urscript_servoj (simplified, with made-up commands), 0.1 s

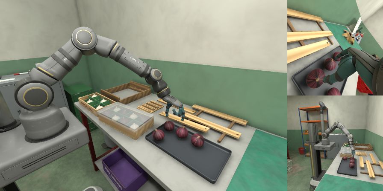R joints 1 46 -31 88 -17 30 70, 521 -281 856, 0 0 -100, 25 -97 0, 43, tips 12 1 104, 13 77 106, 5 36 62. Torso joints 522. Base. Camera 43 -596 1204, 62 69 -38, 73 -68 -4
servoj([0.0178, 0.8023, -0.5336, 1.5344, -0.3005, 0.5172, 1.2250])
rq_move(119)
set_thumb([0.012, 0.001, 0.104])
set_index([0.013, 0.077, 0.106])
set_middle([0.005, 0.036, 0.062])
set_torso([0.522])
set_base([0.000, 0.000, 0.0000])

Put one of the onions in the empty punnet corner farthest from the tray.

servoj([0.1325, 0.8783, -0.5051, 1.4262, -0.2669, 0.5255, 1.1754])
rq_move(120)
set_index([0.013, 0.077, 0.105])
set_middle([0.005, 0.036, 0.061])
